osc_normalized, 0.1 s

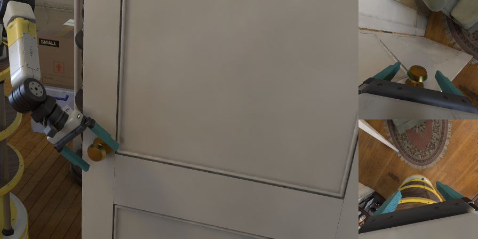R 379 -115 1020, 0 0 -100, 0 -100 0, 110. L 856 150 860, 39 62 -68, -57 -42 -71, 110. Camera 2084 -645 1686, -68 60 -43, 63 77 8

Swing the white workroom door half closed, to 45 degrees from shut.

[0.000, 0.000, 0.000, 0.000, 0.000, 0.000, -1.00, -0.005, 0.004, 0.000, 0.001, 0.002, 0.013, -0.27]
